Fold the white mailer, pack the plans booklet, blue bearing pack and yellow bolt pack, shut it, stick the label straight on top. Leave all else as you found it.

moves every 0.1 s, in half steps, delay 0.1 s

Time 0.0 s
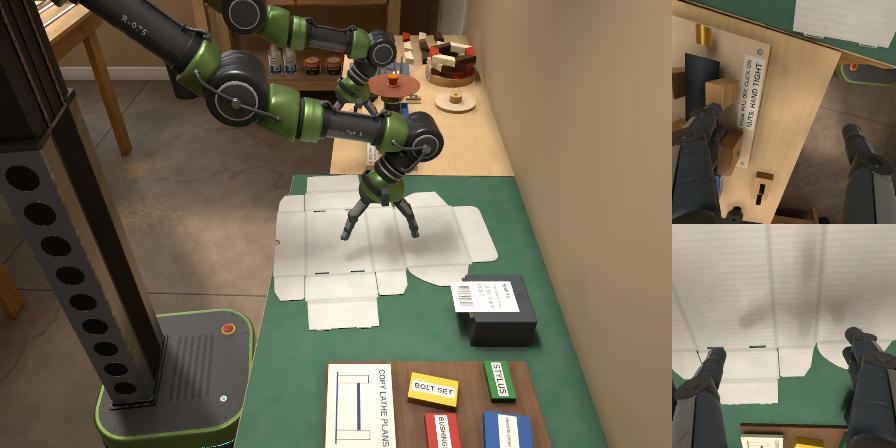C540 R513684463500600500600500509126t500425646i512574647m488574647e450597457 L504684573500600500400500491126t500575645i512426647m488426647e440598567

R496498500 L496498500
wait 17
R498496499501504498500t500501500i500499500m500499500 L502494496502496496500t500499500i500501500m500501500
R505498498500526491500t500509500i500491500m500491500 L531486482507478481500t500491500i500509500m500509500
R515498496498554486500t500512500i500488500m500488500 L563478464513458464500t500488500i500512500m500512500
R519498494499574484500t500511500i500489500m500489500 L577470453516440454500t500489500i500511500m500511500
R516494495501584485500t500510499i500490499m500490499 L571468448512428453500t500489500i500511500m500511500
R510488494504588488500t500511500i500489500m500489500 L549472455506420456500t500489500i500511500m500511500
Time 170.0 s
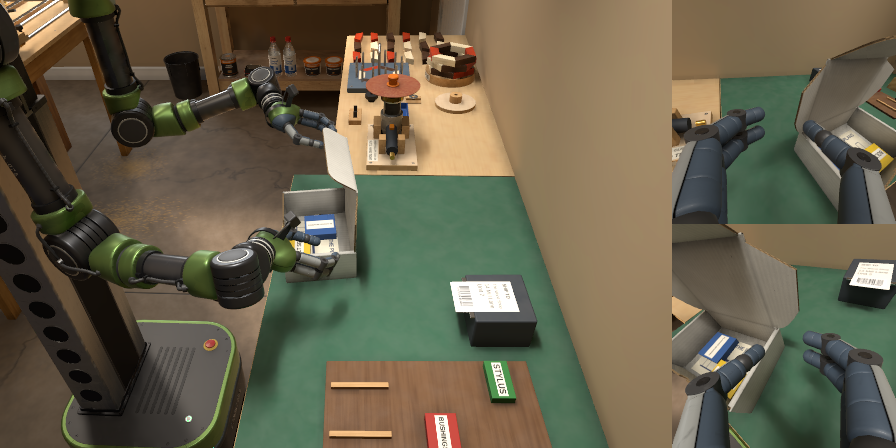C540 R485669431572538559561505421041t500470646i512529647m488529647e378656427 L483664527583525450449499414042t500530646i512471646m488471646e363659548

R547470468513476455500
R563472482507484472500 L497498501
R570476495503488486500
R555482501500492496500
R532490503
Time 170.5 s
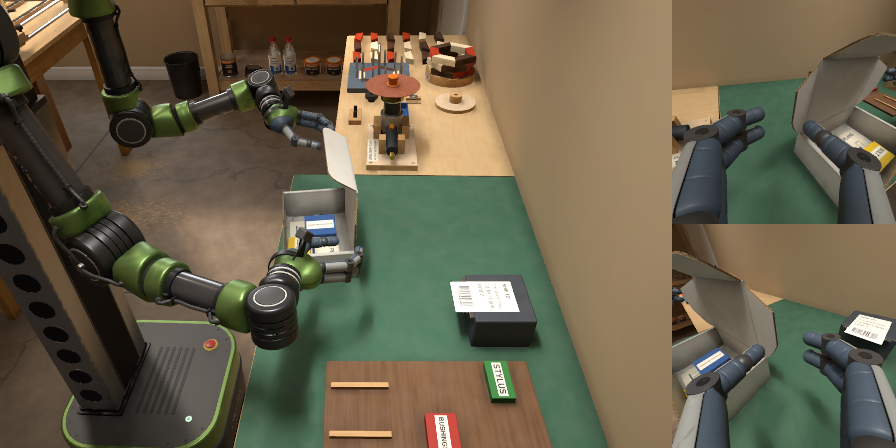C540 R496664428570523568570499428041t500470646i512529647m488529647e393650419 L483663527583524450448500414042t500530646i512471646m488471646e363659548

hold
hold
hold
hold
hold
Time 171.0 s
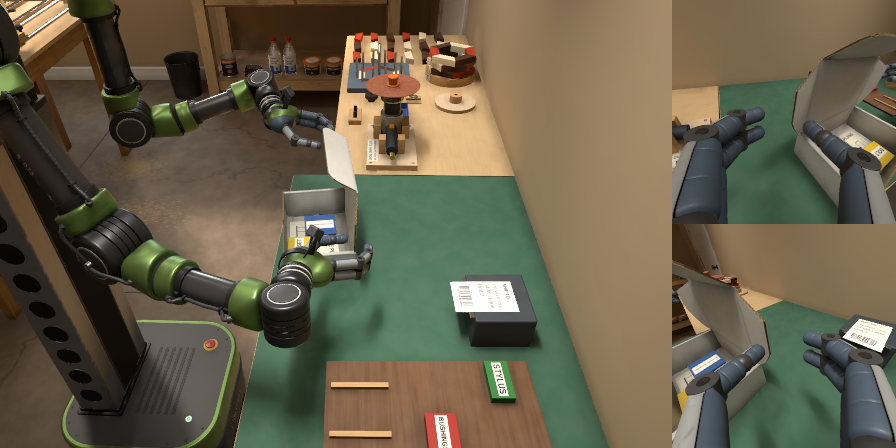C540 R498664429570524568570499429041t500470646i512529647m488529647e395649419 L483663527583524450448500414042t500530646i512471646m488471646e363659548

hold
L499500502
L499500502
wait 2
R499498529500496500500t500502500i500499500m500498500 L516498481500502500500t500497499i500501500m500501500
R502498555501492503500t500507498i500495499m500495499 L531498460500506500500t500493498i500504499m500504499
R503498571501492503500t500505500i500495500m500495500 L543498445500508500500t500495499i500504500m500504500
R503498566t500505500i500495500m500495500 L542498443t500497500i500504500m500504500
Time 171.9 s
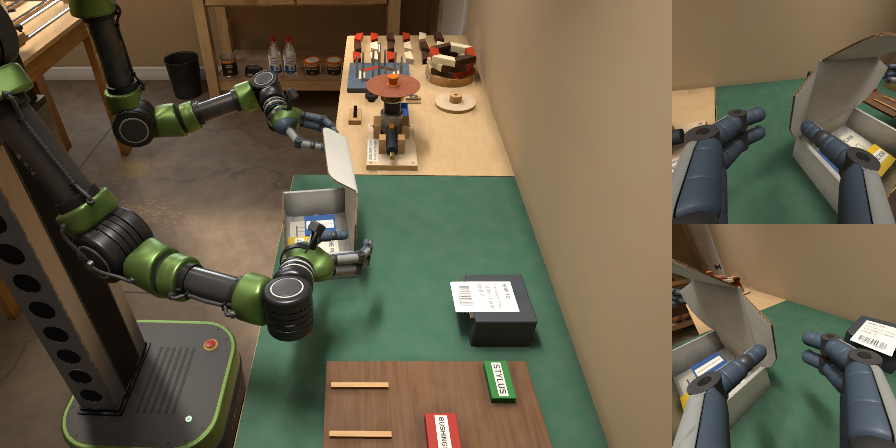C540 R498664435567524570572500431034t500475645i512526646m488525646e395649421 L487663522582524448446500416034t500525645i512473646m488474646e367659549

R500498554500496500500t500503501i500496500m500496500 L535498448500504500500i500503501m500503501
R498498539t500504500i500496500m500495500 L524498456t500496500i500503500m500503500
R497498523t500505500i500496500m500495500 L513498469t500487496i500509498m500509498
Rt500505500i500496500m500495500 Lt500496500i500505500m500505500
Rt500505500i500496500m500495500 L502498492t500498501
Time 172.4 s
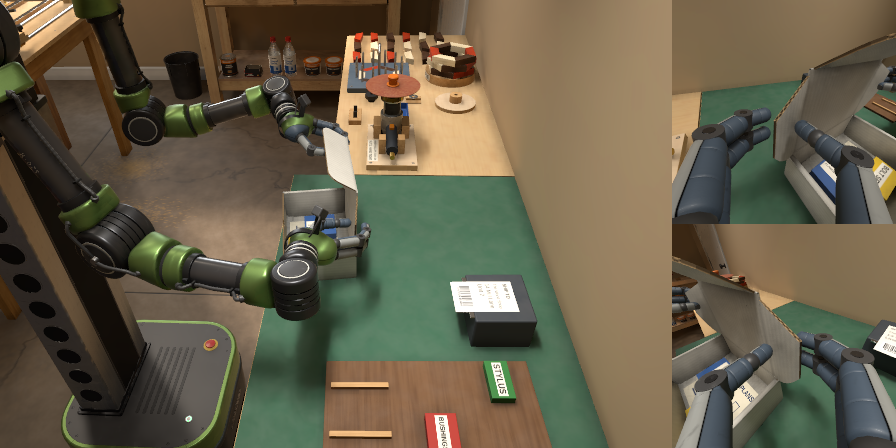C540 R498664442566524571573500432022t500480645i512520646m488519647e394650423 L493663514581524447445500416018t500516643i512481645m488481645e371659549

Rt500505500i500496500m500495500 Lt500500502i500502501m500502501
Rt500505500i500496500m500495500 Lt500498501i500504500m500504500
Rt500505500i500496500m500495500 Lt500496500i500504500m500505500
Rt500505500i500496500m500495500 Lt500496500i500504500m500505500
Rt500505500i500496500m500495500 Lt500496500i500504500m500504500
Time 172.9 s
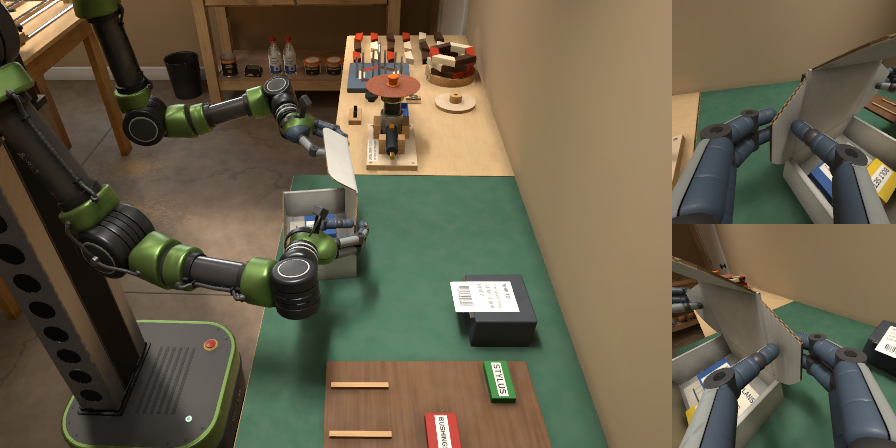C540 R498664443566524571573500432008t500488645i512514646m488512647e394650423 L493663514581524447445500416012t500515645i512485646m488486646e372659549

Rt500505500i500496500m500495500 Lt500496500i500504500m500504500
Rt500499500i500496500m500500499 Lt500495500i500504500m500505500
Ri500496500m500500499 Lt500495500i500504500
Ri500496500 Lt500501500i500504500m500505500
R493498501500502500500i500496500 Li500504501m500500499
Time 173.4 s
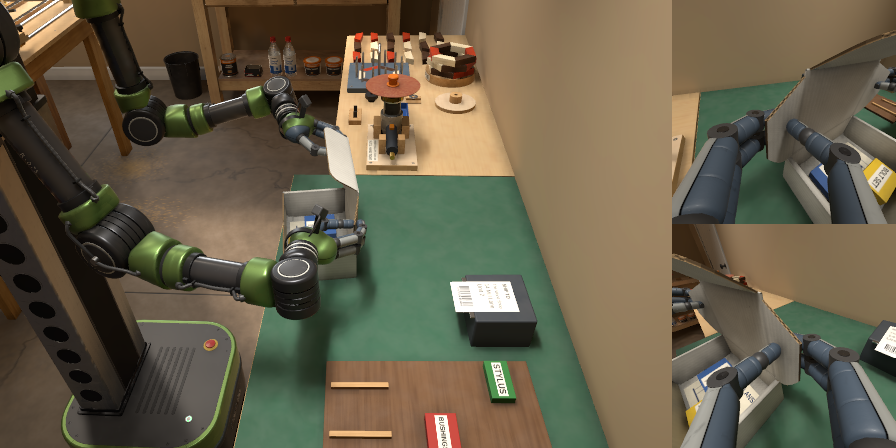C540 R498664443566524571573500432005t500488646i512509646m488511647e394650423 L493663514581524447445500416005t500511646i512490646m488490647e372659549

R487498500500506500500i500495500 Li500504500m500500499
R481500502500518500500t500504498i500497499m500497499 L497498496500492500500i500505500
R479500503500530500500t500514494i500491496m500490496 L496498494500484500500t500492497i500505497m500507498
R474500507500544500500t500522488i500484491m500483492 L496498489500476500500t500482492i500511494m500515495
R473498509500552500500t500523487i500482490m500481491 L497498487500472500500t500474486i500517490m500521490
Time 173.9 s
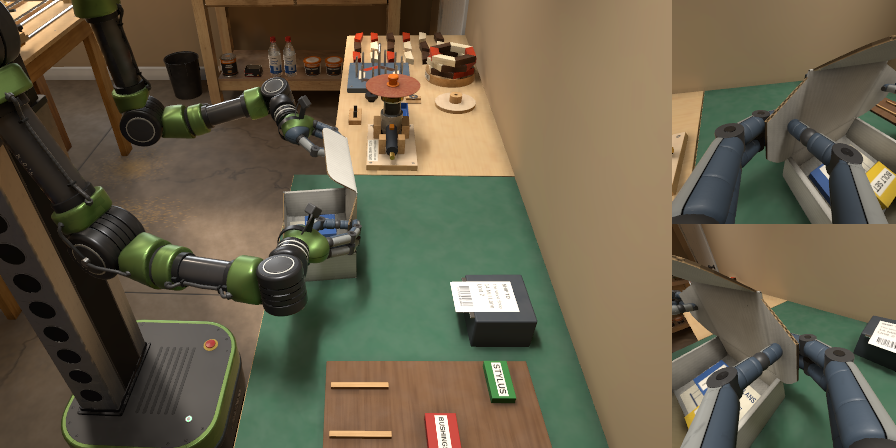C540 R496664443575525561563500422000t500491644i512506646m488509646e385654427 L493664513584524452451500413001t500511645i512494646m488491646e369659549

R472498511501558498500i500482490m500481491 L498498486500468500500
R474498512501560498500t500520489 L498498486500466500500t500477487i500517491
R475498514501564498500 L496498485500464500500t500478488m500519490
R476498517501566498500 L496498485500464500500
R477498520501564498500 L496498482501464498500m500520490
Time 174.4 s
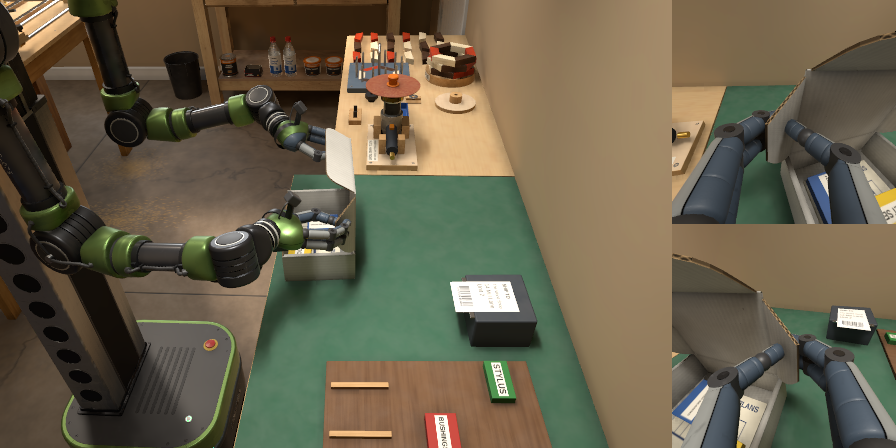C540 R491664445595525521522500402000t500492643i512506646m488509646e362659437 L493664510594525475474500403000t500509644i512495645m488492646e360659549

R478498522500560500500 L497498479499466497500
R481498524500554500500 L498498477499468497500
R485498526501550498500 L498498477498470499500
R488498528501544498500 L499498475500472500500
R493498532501538498500 L500498473500474500500
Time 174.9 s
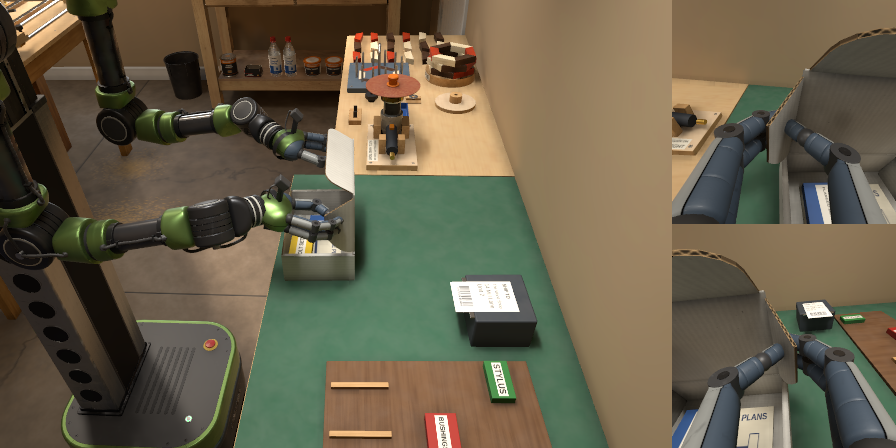C540 R489664448596525489489500401000t500492643i512506646m488508645e347659439 L493664507597525494494500400000t500508644i512495645m488492646e357659551

R496498534501532498500 L500498473500476500500
R501496534499528497500 L498498472500478500500
R503496526 L498500472500480500500
L498498472500480500500
L499498479498486499500
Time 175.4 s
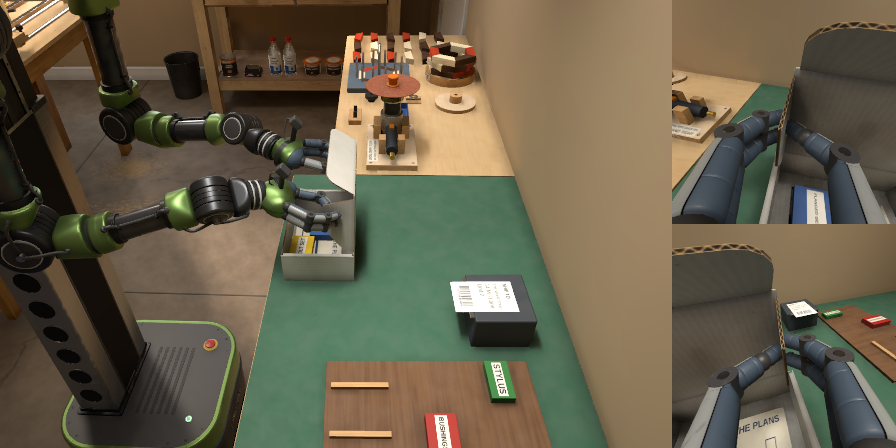C540 R489664452593524472472500404000t500492644i512506645m488506645e347659437 L493664502596524510510500400000t500508644i512495645m488494645e360659551

Rm500485493
R500498504500500500500
hold
hold
hold
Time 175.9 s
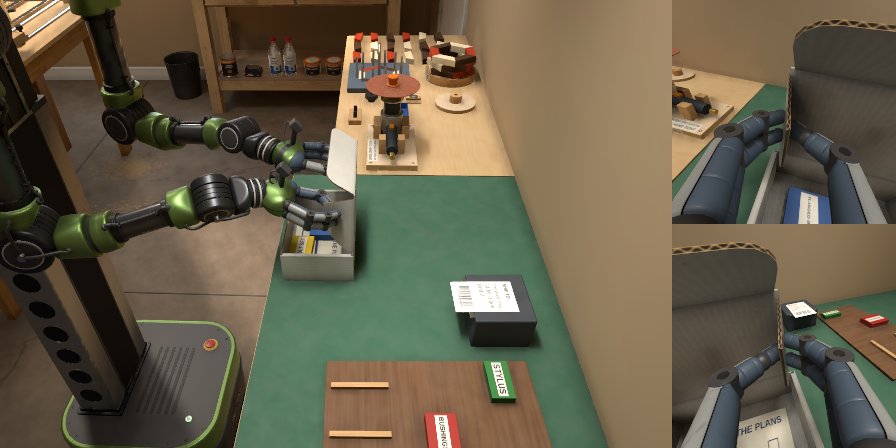C540 R489664453593524472471500404000t500492644i512506645m488506644e347659437 L493663501596524513513499401000t500509644i512495645m488495645e361659551

hold
R497502492499486502500t500511495i500490496m500493497 L497502510502512501500t500489495i500509496m500509496
R496502482499474502500t500501500i500499500m500499500 L496502521502524501500t500499500i500501500m500501500
R495500475500466500500t500499500i500501500m500501500 L497500528502532501500t500501500i500499500m500499500
R496500476501464498500t500498500i500503500m500503500 L498500526500534500500t500502499i500497500m500497500
R502498479501466498500t500497500i500504500m500503500 L503500521500532500500t500503499i500496499m500497499
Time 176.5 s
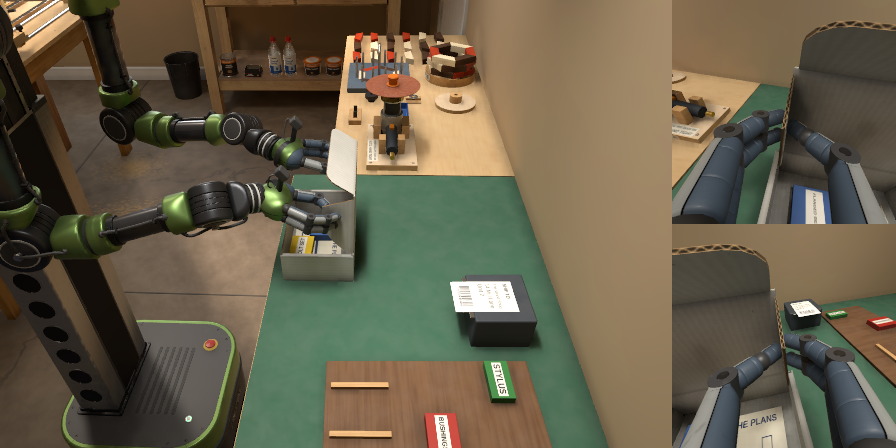C540 R488664450595525483483499402001t500490644i512507646m488508645e346659438 L493664504597525502502501400001t500511645i512493646m488492646e359659551

R504498482501470498500t500491500i500511500m500508500 L504498518498530499500t500509500i500489500m500491500
R504496484500474500500t500491501i500511501m500511501 L504496515498528499500t500509501i500488501m500488501
R501496485500476500500m500511501 L504496515498526499500m500488501
R492496480500476500500t500493501i500507501m500510501 L496496522501524498500t500507501i500492501m500491501
R479498474500474500500t500490500i500510500m500510500 L485496530501526498500t500510500i500490500m500491500
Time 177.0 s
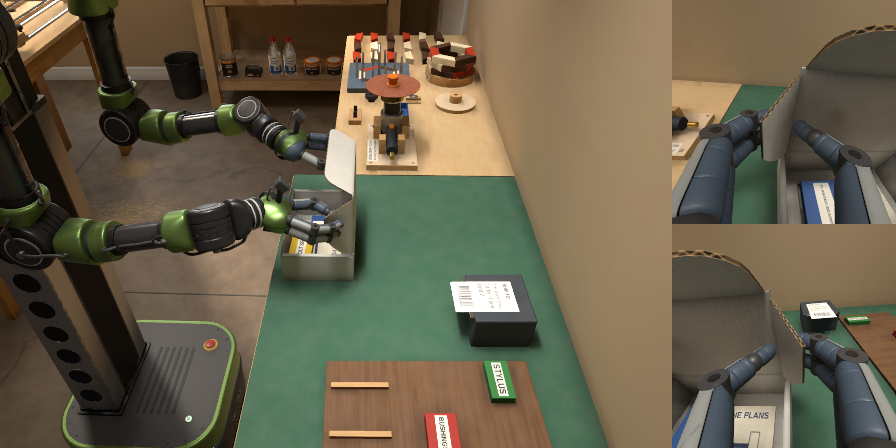C540 R489664446597525504504500400023t500480645i512519647m488521646e351659439 L494664507595524481480500402024t500521645i512480646m488478646e360659549

R464498464498472499500t500491500m500507500 L470498543500526500500t500508500
R447498454498472499500m500504500 L454498555500528500500i500494500
R439498447503476504500t500495500i500505500m500504500 L449496562497524505500t500505500i500495500m500495500
R440496445507484513500 L451496563494516513500
R454494448515496528500 L462494557489504530500
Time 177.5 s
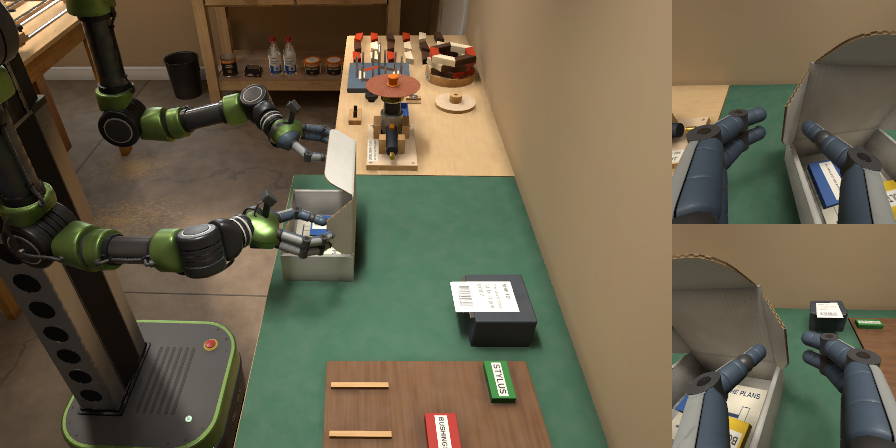C540 R481664439595525520521501402041t500470645i512528647m488529646e351659441 L487663516590525466465499406042t500530645i512472646m488471646e357659548

R472492453524510546500 L479494552482490549500
R487492455532522561500i500501500 L493492546479478565500
R495490457536528572500 L502490546476472575500
R498490459537532574500 L505490543476468580500
R500488460539534575500 L508488542475468581500
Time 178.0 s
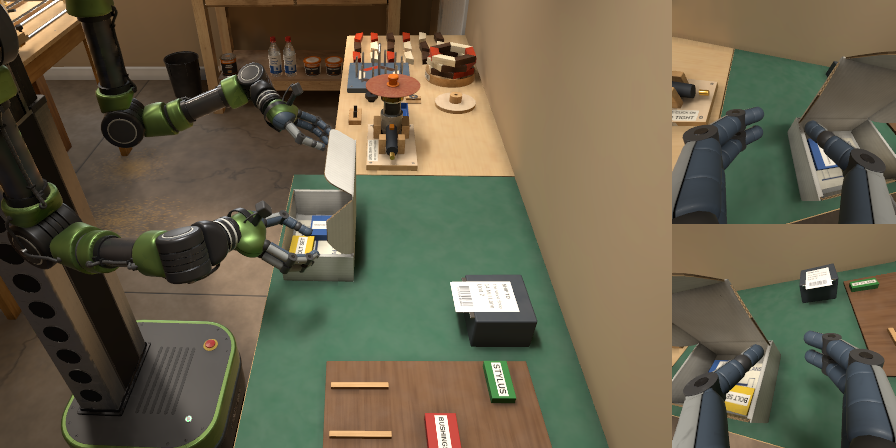C540 R476663429580557519504527404044t500469645i512530647m488531646e358659438 L484663527576557469482473406045t500532645i512470646m488469646e363659548

R511488465539534575500 L517488533475466581500
R526486475539534575500 L530486521475466581500
R541486485538534577500 L543486508475466581500
R554484491538534577500 L554484500475466581500
R561486499537532574500 L560486492474468579500
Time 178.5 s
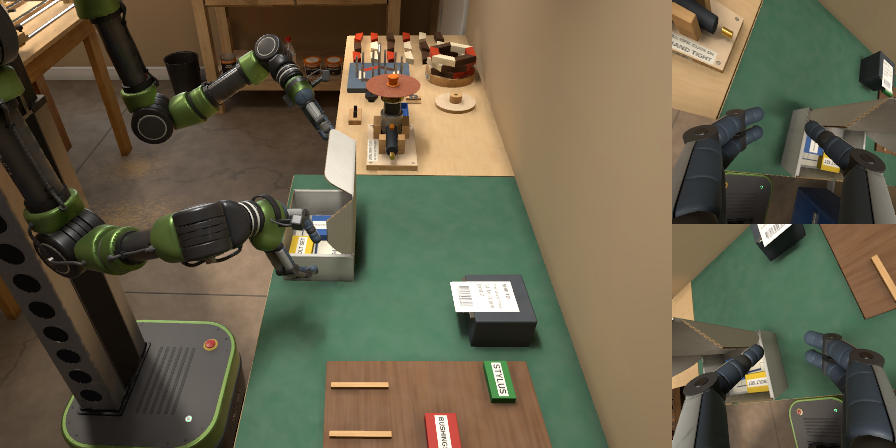C540 R480662424550584522468542415044t500469645i512530647m488531646e377656429 L489662531546584470519458411045t500532645i512470646m488469646e385657552

R561486508537530570500 L560486483476470575500
R561490526530526560500 L557490466479474564500
R561494548523522547500 L553494444484478550500
R560500568518516536500 L547500423487484538500
R561504580515514528500 L546504411491486531500
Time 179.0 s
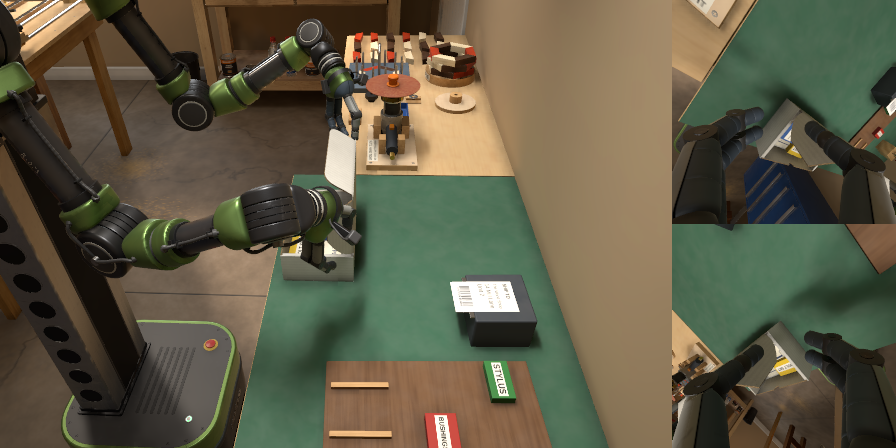C540 R492661428516592535436537433044t500469645i512530647m488531646e398649424 L500661525511592462553463424045t500532645i512470646m488469646e407649552

R549504572512510521500 L537504422493490523500
R532502547 L523502449
hold
hold
L496498498
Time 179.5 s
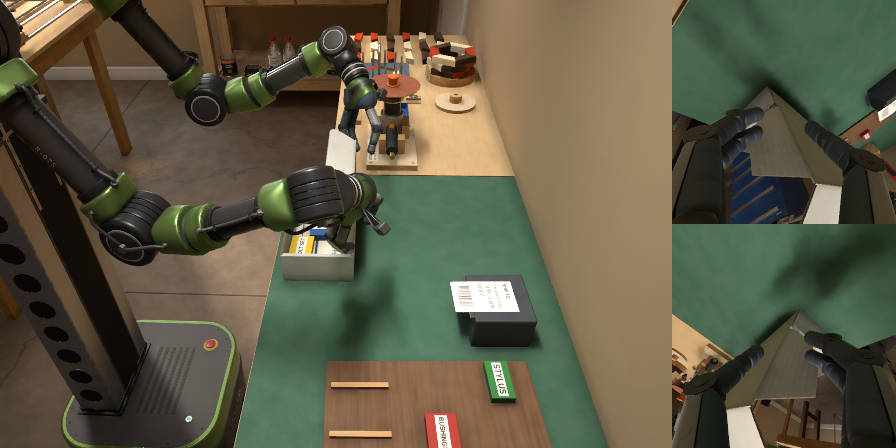C540 R500662439507591540428533439044t500469645i512530647m488531646e404646426 L506661513501591459562467428045t500532645i512470646m488469646e413646549

hold
hold
hold
hold
R497500501
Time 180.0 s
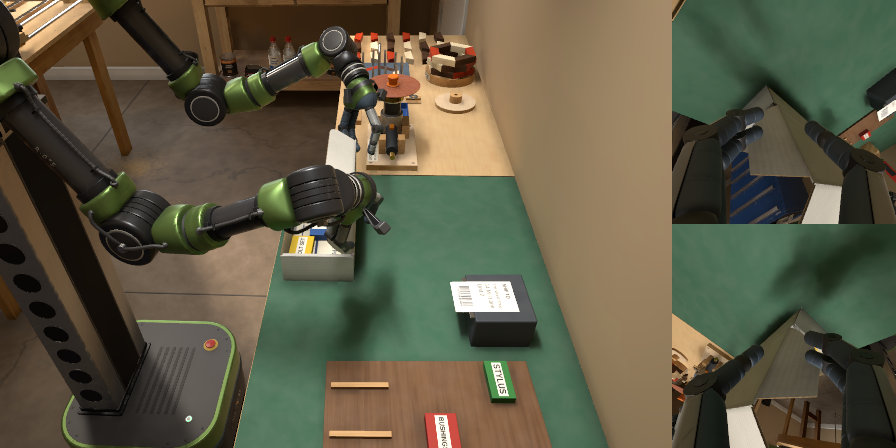C540 R500662439508591540428533439044t500469645i512530647m488531646e404646426 L506662513501591459562467429045t500532645i512470646m488469646e413646548

hold
hold
R496498513499500502500 L495498488499502502500
R492498525500498504500 L490498475500502504500
R487500534 L483498467500504504500
R482500536500498504500 L476500468500502504500
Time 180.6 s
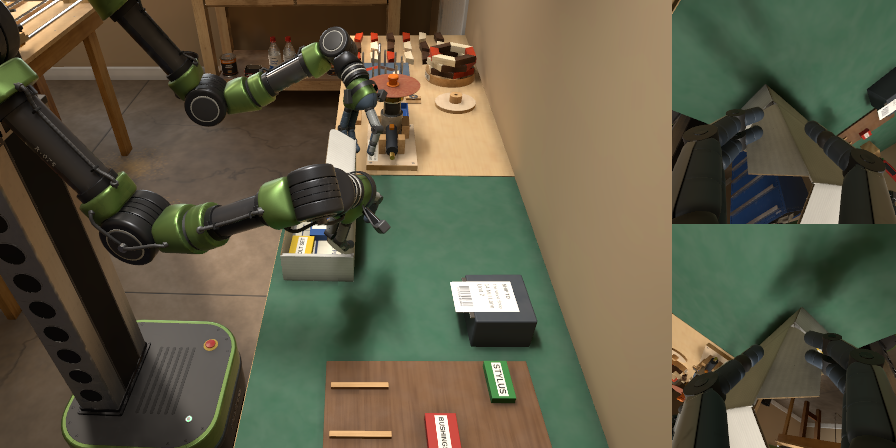C540 R500662441506591540428532438044t500469645i512530647m488531646e404646427 L506661510500591459562468428045t500532645i512470646m488469646e413646547

R478500536 L473500469
R476498535 L470500470
R476498535501500498500 L472500470501500498500
R479500534500502496500 L473502473500498496500m500501500
R475506528500504491500 L471504477500496491500
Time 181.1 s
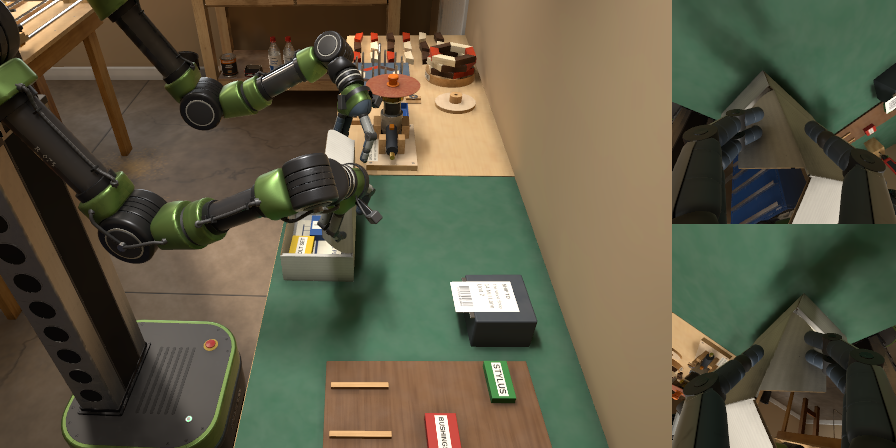C540 R495662449505592540428531438045t500469645i512530647m488531646e400648430 L500662504499591460561469428046t500532645i512470646m488468646e409648545

R472508520500506487500 L470508485497494487500
R465512512500508482500m500499501 L462512495497492483500m500502500
R461516507499510479500 L460516500497490479500
R460520504498512477500m500498501 L460520504498490477500m500502500
R461524503496512476500 L460524504499490475500m500502500
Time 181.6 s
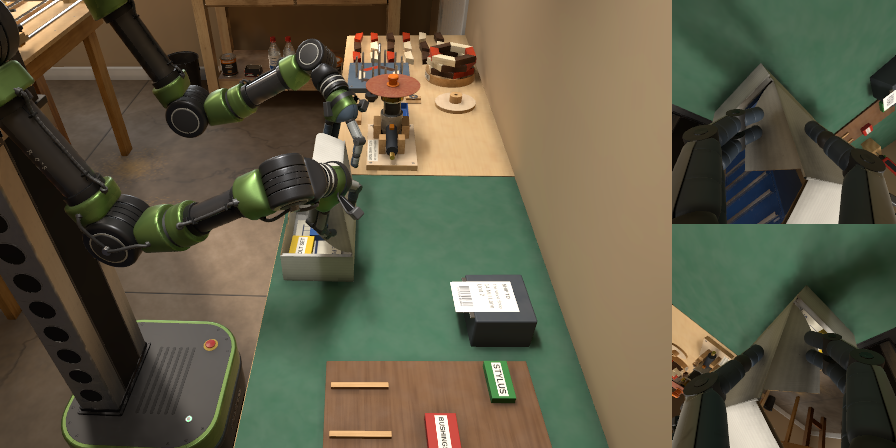C540 R490665451518590539429540442045t500468645i512530647m488531647e388654433 L494664502512590459561461431045t500532645i512470646m488469646e397654545

R462526501497512474500m500498500 L462526505497488474500
R463530502497510474500 L464528504497488474500
R466532501499510475500 L466530505497488474500
R468534502499510475500 L469532504497488474500
R472536502498510477500 L473534504498490477500
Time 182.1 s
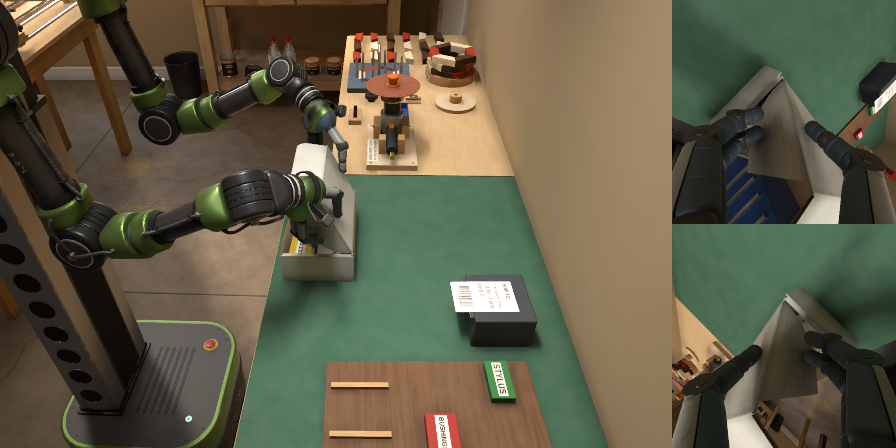C540 R483670451537586535433551446046t500467645i512530647m488530647e370658436 L488670503531586459558449436045t500532645i512470646m488470646e379658547

R475536501498512477500t500502500m500500499 L476534504498490477500
R478536500498510477500 L480534504498490477500
R480534499497510479500t500503500 L483532503497490479500
R487524500 L487522503
hold
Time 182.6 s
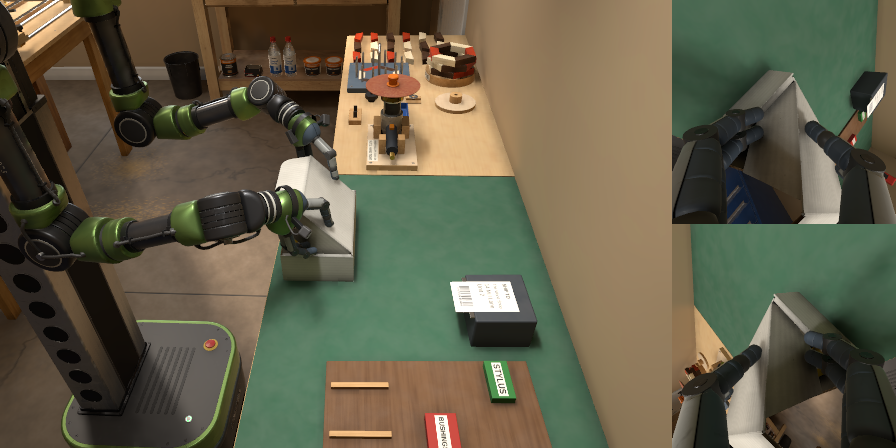C540 R480676451551580532437559450046t500467646i512530647m488530646e356659439 L485676504545580461554441440045t500532645i512470646m488470646e366659548

Rt500504500
R498506499 Lm500500501
R498504499500500500500t500504500m500499500 Lt500499501
Rt500504500
hold
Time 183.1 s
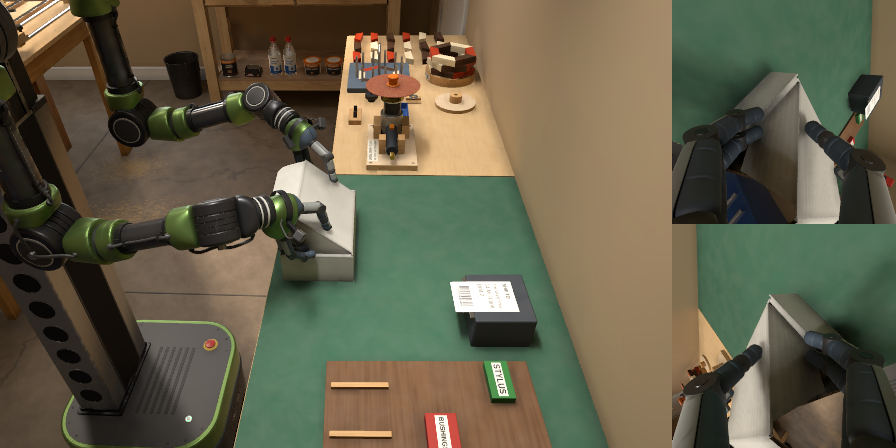C540 R479677451553579531438561450046t500468646i512530647m488531646e355659439 L484677504547579461554439441045t500532645i512470646m488469647e365659549

hold
Lm500501499
Rt500504499m500498500
Rt500505499 L496498498
Lt500500499
Rm500497500
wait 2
R499508497
R497514496 L499496502t500505500i500495500m500497499
R498520495m500497500 L496486512t500512500i500488500m500488499
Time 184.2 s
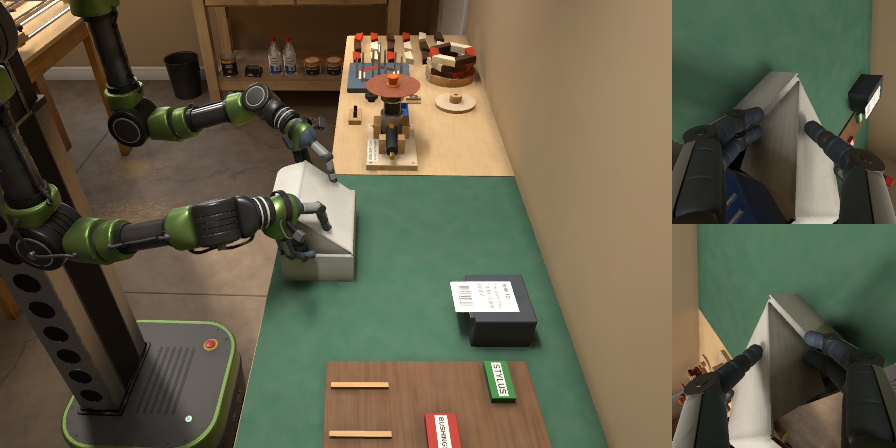C540 R479677451553579531438561450045t500468646i512530647m488531647e355659439 L484677504547579461554439441045t500532645i512470646m488469647e365659549

R498522495 L495470520502500501500m500487499
R498518495 L479450514507502504500m500490500
R499516497t500505499 L464434500513504506500m500497500
Rm500502501 L448422483519506512500
L439416470521508515500
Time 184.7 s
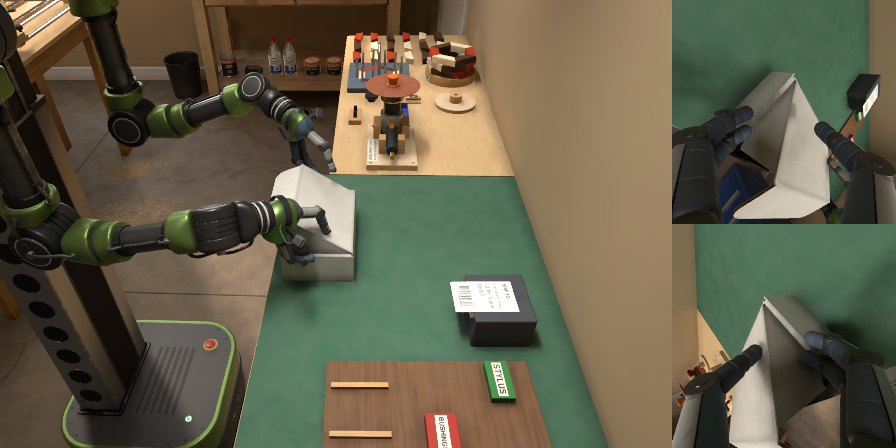C540 R479679450553579531438561450043t500468646i512530647m488526646e355659439 L480669506544582463554443438069t500543645i512458646m488457646e365659549

Rm500505501 L436418462521508515500
L439428452518508513500
Rt500506499m500507502 L448452438513506509500
Rm500508502 L458476423508504506500
Rm500509502 L464498411504502504500
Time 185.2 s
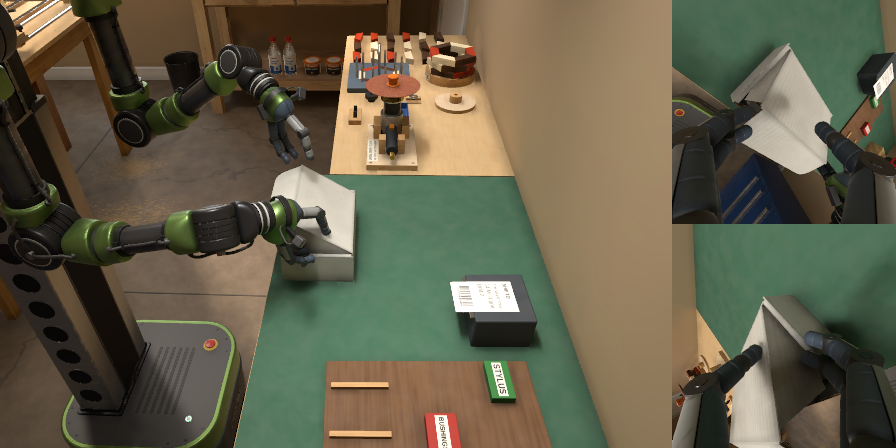C540 R479679450553579531438561450043t500468645i512530647m488526645e355659439 L469655497536589472555456429069t500543645i512458646m488457646e370659547

Rm500510502 L470510407
Rm500511502 L478510431
Rm500512503 L488506461
hold
Rm500513503
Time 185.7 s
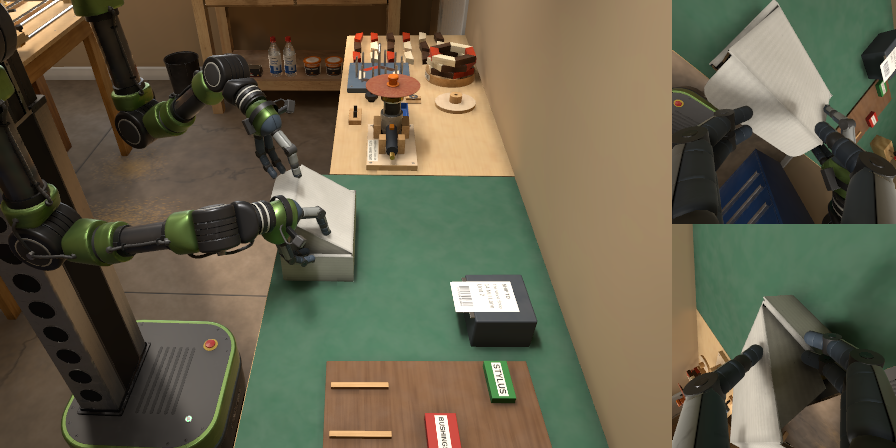C540 R479679450553579531438561450042t500468645i512530647m488526646e355659439 L464657483534590474555458428069t500543645i512458646m488457646e371659545

Rm500514503
Rm500515503
L496510498
Rm500516502 L494526499
Rm500517502 L492540498
Rm500518502 L495546497
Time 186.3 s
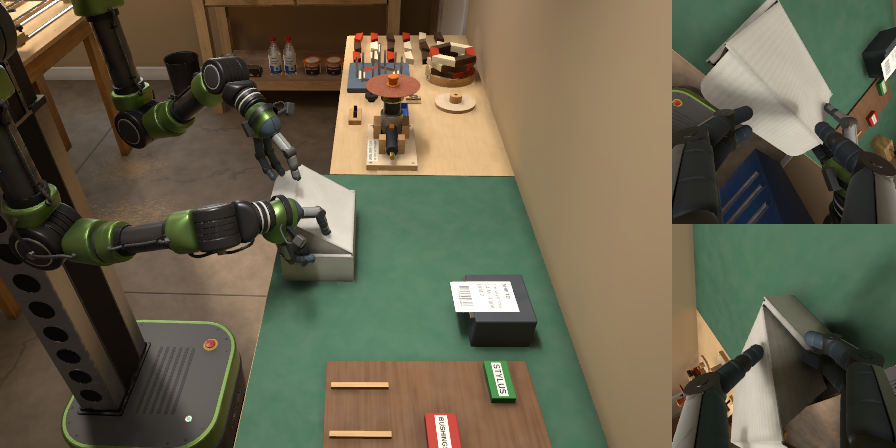C540 R479679450552579531438561450042t500469645i512530647m488527646e355659439 L464659482534590473555458428069t500543645i512458646m488457646e369659546

Rt500504499 L501544498
Rm500519502 L507542499
L513540497
Rt500502500m500520502 L519538498m500501501
Rt500500501m500521502 L521536497
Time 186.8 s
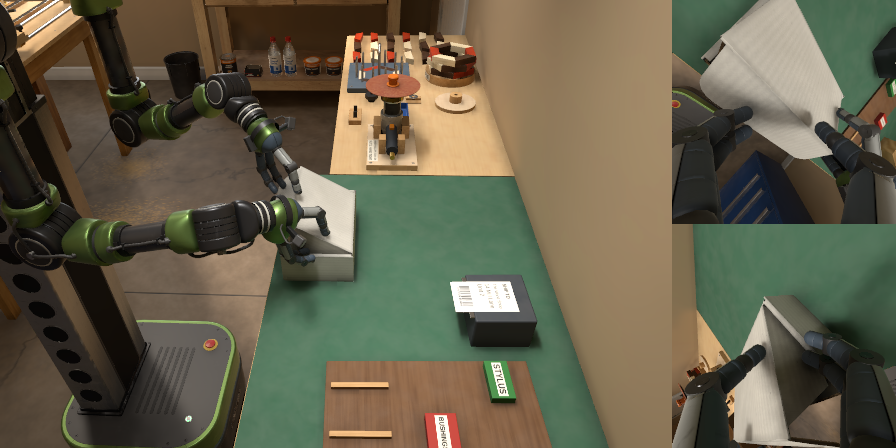C540 R479679450553579531438561450039t500472645i512530647m488527646e355659439 L465667482534590473555458428069t500543645i512458646m488457646e367659548

Rt500497501m500522502 L523534498i500500501
Rm500523502 L519536498
Rt500497500m500524502 L513538500
L503538499
Rm500525502 L491538500
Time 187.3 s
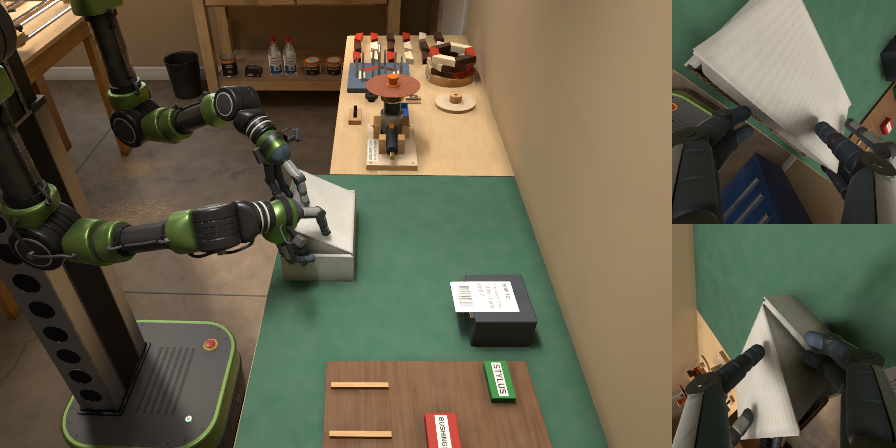C540 R479679450553579531438561451042t500469645i512530647m488527646e355659439 L468674482534590474555458428070t500543645i512456647m488458647e367659548

Rm500526502 L487530500i500503501
Rm500527502 Lt500499501
L496512500i500505500
Rm500528502 Lt500496500i500501499m500502499
Lt500492499i500502499m500505499
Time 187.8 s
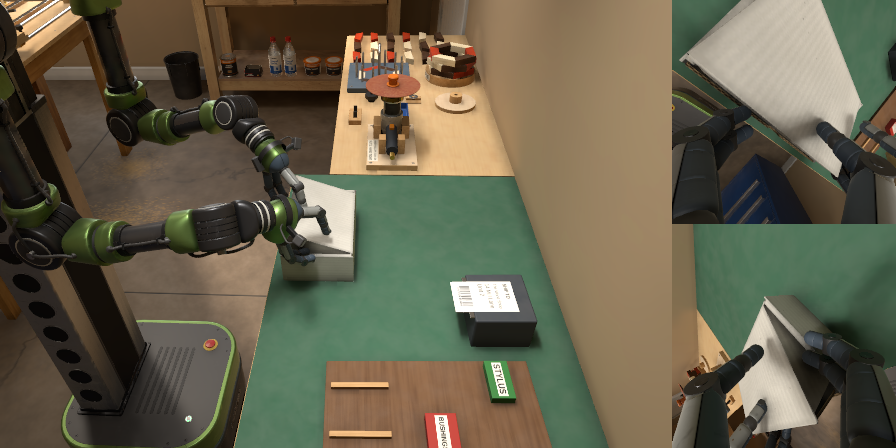C540 R479679450553579531438561450043t500469645i512530647m488527646e355659439 L466678482534590473555457428071t500545646i512457647m488458647e365659549

Rm500529501
R500512496 L497504501t500495500m500502500
R497502483m500530501 L495504511t500499500i500501500m500499500
R496488467 L492504521t500502500i500500501m500496500
R495468444m500530501 L489504530t500503500i500497500m500495500
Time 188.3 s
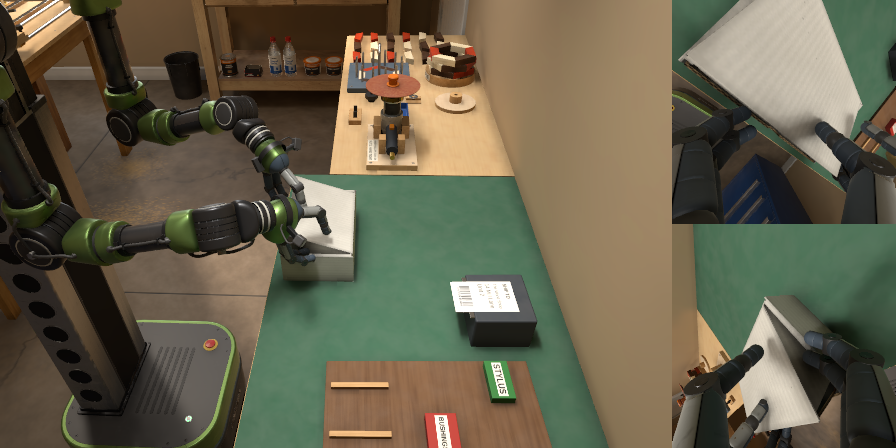C540 R479678449552579531438561451044t500469645i512530647m488530647e356659439 L466679483534590473555457428068t500545645i512458646m488462646e364659549

R494452428498500499500t500504500i500496500m500508501 L489504535
R499440417492498498500t500511500i500489500m500498498 L488502537i500495500
R504446417481496497500m500494498 L488502537
R519476422461492494500t500505500i500495500m500492499 L486508533
R533504429442488491500t500503500i500496500m500489500 L487514527i500499500
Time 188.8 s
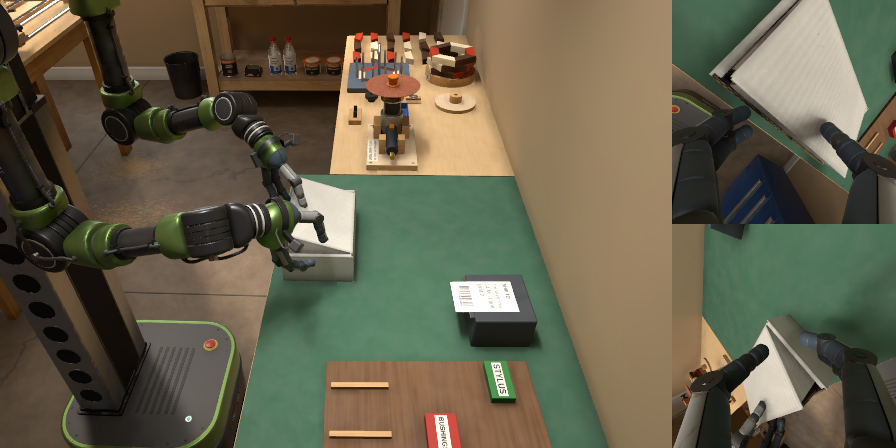C540 R479670434553580527439558446038t500478645i512521647m488545647e362659437 L465679489534590473555457428077t500550645i512455647m488458646e359659551

R545526437427482490500i500498500m500488500 L487522518t500496501
R550532445418478490500m500488500 L487528512t500495501
R554530451413474490500m500488500 L487534507
R554524455413470490500m500488500 L491534504t500494500
R555514461413466490500t500501500m500495500 L492532503t500495500
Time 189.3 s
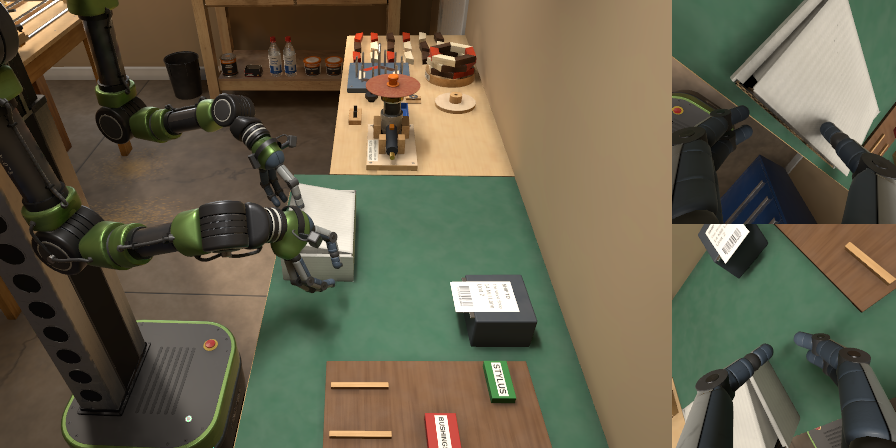C540 R489675421557582492452526416027t500480645i512519647m488529647e370658435 L463684492534590473555458428076t500549646i512454647m488458646e356659553

R555508467414464493500t500505499i500496499m500498499 L494530504
R555502474416460494500t500501500i500499500m500496500 L492536503t500494500
R557498479417460496500t500502499i500498499m500496499 L493538501t500492501
R556496486418456499500t500498500i500502500m500495500 L496536500t500490501
R557492493420456500500 Lt500487502
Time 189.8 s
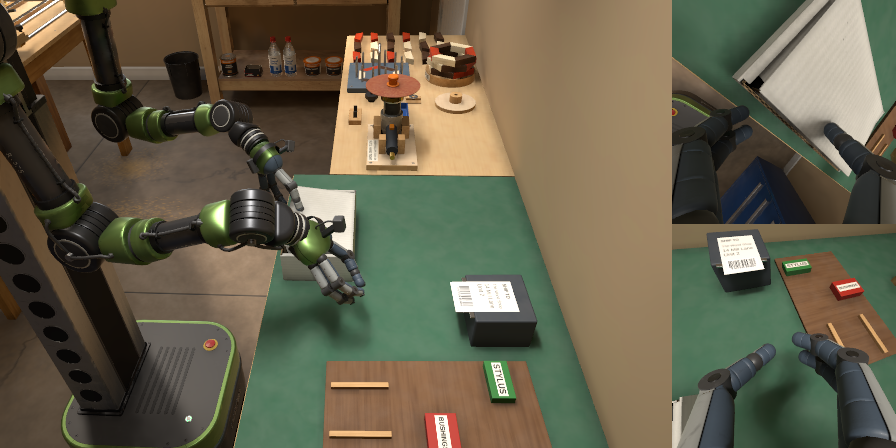C540 R500676415567565465476474407020t500482645i512517646m488522646e378657434 L462686492537588471554454430081t500554644i512454647m488458646e354658553

R555490501420452503500t500498501 Lt500485502
R556486508422452504500 Lt500484502
R555488514425450507500 L496530498t500483502
R555486521424450509500 Lt500482502
R552488526425448512500 Lt500481502
